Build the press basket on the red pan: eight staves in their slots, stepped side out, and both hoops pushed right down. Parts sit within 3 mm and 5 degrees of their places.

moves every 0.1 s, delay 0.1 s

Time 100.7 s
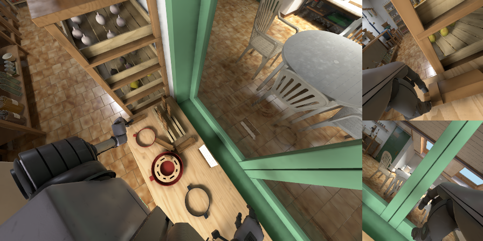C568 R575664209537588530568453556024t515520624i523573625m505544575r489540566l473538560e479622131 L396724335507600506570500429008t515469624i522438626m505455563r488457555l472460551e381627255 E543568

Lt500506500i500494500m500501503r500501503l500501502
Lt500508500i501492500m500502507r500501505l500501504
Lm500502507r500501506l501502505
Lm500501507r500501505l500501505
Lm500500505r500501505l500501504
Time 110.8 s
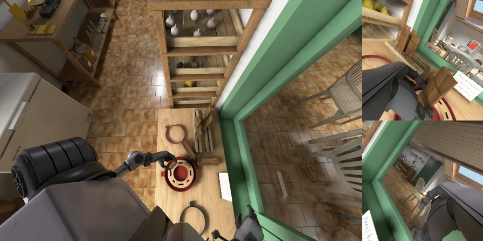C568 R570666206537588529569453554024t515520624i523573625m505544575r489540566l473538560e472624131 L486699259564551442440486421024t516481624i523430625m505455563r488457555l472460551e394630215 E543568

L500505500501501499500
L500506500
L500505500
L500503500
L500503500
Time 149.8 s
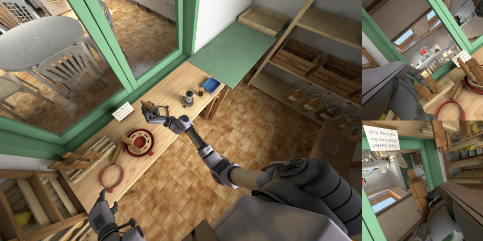C565 R451646342454443569411523460016t515524623i522564624m505546562r488542556l472540550e548651255 L416666229468588534560547435044t515494624i524414625m505456574r489460566l473462560e503637140 E469565

E655489
E640490
E618491
E591493
E559496
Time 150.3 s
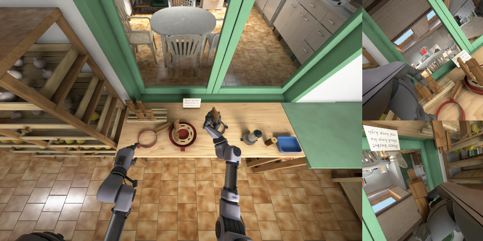C562 R548646339521443580412524540016t515524623i522564624m505546562r488542556l472540550e547652210 L440667291505588547492547412044t515494624i524414625m505456574r489460566l473462560e431638167 E516562

hold
hold
hold
hold
hold
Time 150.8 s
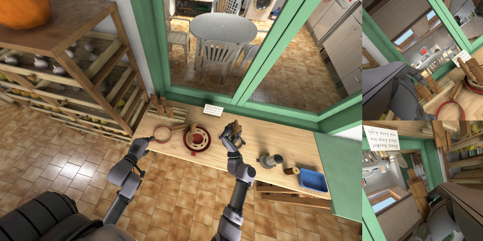C561 R574648322541443572425524562016t515524623i522564624m505546562r488542556l472540550e540653197 L457668303516588544469547417044t515494624i524414625m505456574r489460566l473462560e417639186 E528561

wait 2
R500499502 L504497502499501500500t500498500i499504500
R500499505 L510492505498503499500t500494500i499507500
R500498511 L521484512495506498500t500491500i499510500
R499498515 L532479518491510498500t500490500i499511500
R498499520 L544475523489513498500t500491500i499510500
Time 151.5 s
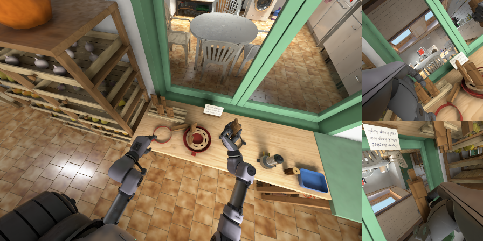C561 R574647324541443571425523562016t515524623i522564624m505546562r488542556l472540550e540653200 L462665305520590540466544417035t515489624i523421626m505456574r489460566l473462560e420643190 E528561

R497501522500500501500 L549475525488514498500t500492500i499505500
R496502522 L552476525488515498500t500503500i500501500
R495503522 L553477527487515499500t500497499i499507499m500500499r500500499l500500499
R496503521500499500500t500508499 L553479527487515500500t500499500i500501500m500501500r500501500l500501500
R496505521 L552480526487515500500t500495500m500500501r500500501
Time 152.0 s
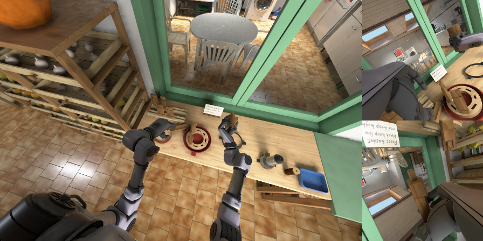C561 R572648336542443571425522562016t515524623i522564624m505546562r488542556l472540550e541650210 L489652318529595513446527421024t515482624i522430625m505456574r489460566l473462559e445655226 E528561

R495506521 L554480527487515500500t500498500i500501500m500500501r500500501
R495505522500500501500 L554481528488514501500t501492499i500508498m500500498r500499498l500499498
R495507521 L556482527488514502500t500498500i500499500m500500499r500500499l500499500
R495508520 L556482527489513502500
R496509516499499500500 L554482526491511502500m500500501r500500501l500500501
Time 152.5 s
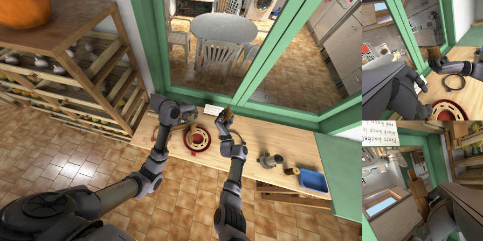C561 R569651347542444571425521562016t515524623i522564624m505546561r488542556l472540550e546643222 L519642331526595482425508435013t515474624i522436624m505457573r489460565l473462558e469644261 E528561

R496510512 L554484526492509502500
R497508508 L557485526495506501500t500501500
R499504504 L555488525498502500500
L551492522
L544496519
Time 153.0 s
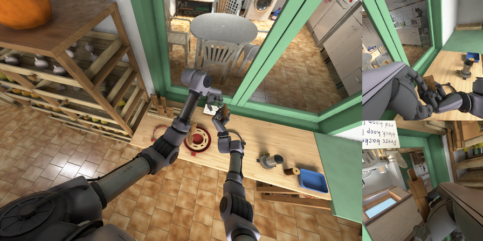C560 R564655357542444572424522561016t515524623i522564624m505546561r488542556l472540550e547636235 L545633348519592465415498447017t515476624i522431625m505457574r489460566l473462559e484619285 E528561

L530499513
L517501507
L507503503
L502502502
hold
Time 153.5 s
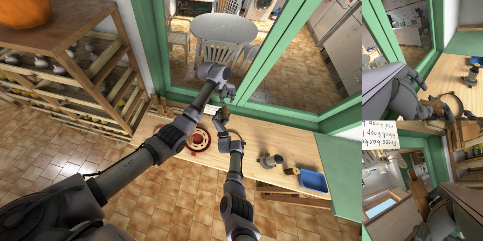C561 R567655353542444572424522561016t515524623i522564624m505546561r488542556l472540550e551636231 L563632350519592466415498447018t515476624i522431625m505457574r489460566l473462559e493606287 E528561

hold
hold
hold
R500500501
hold
R500499501
